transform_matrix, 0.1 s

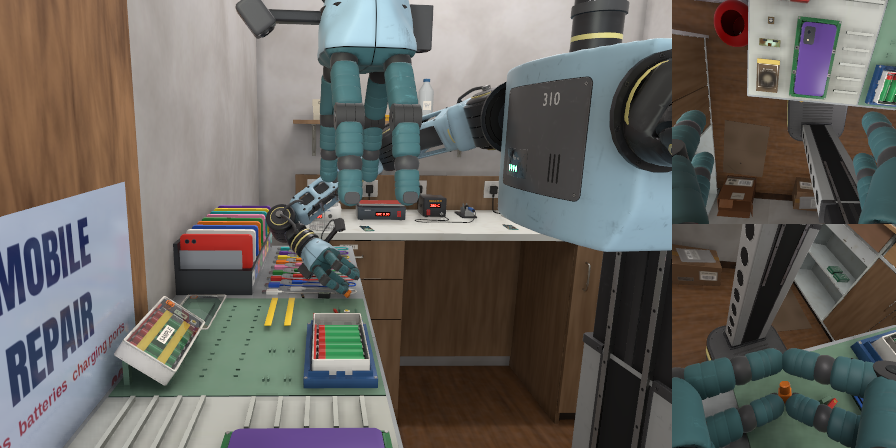R 315 -292 33, -63 61 -48, 48 79 38, 0, tips 19 -7 109, 19 6 108, -19 9 110, -19 -8 110. L 402 249 314, 0 0 -100, 0 -100 0, 112, tips 19 66 131, 19 -66 131, -19 -66 131, -19 66 131. Base. Camera 467 617 351, -12 -97 -20, -99 12 1
right matrix: -0.612 0.483 -0.626 0.315 -0.002 0.791 0.612 -0.292 0.791 0.376 -0.483 0.033; gripper: 0.000; thumb: 0.019 -0.007 0.109; index: 0.019 0.006 0.108; middle: -0.019 0.009 0.110; ring: -0.019 -0.008 0.110
left matrix: 1.000 0.000 -0.001 0.402 0.000 -1.000 0.001 0.249 -0.001 -0.001 -1.000 0.314; gripper: 0.112; thumb: 0.019 0.066 0.131; index: 0.019 -0.066 0.131; middle: -0.019 -0.066 0.131; ring: -0.019 0.066 0.131
base: 0.000 0.000 0.000

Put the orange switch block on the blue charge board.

right matrix: -0.488 0.660 -0.572 0.321 0.102 0.694 0.713 -0.285 0.867 0.290 -0.405 0.034; thumb: 0.019 -0.007 0.108; index: 0.019 0.005 0.107; middle: -0.019 0.005 0.107; ring: -0.019 -0.004 0.107
left matrix: 1.000 0.000 -0.001 0.402 0.000 -1.000 0.000 0.249 -0.001 0.000 -1.000 0.314
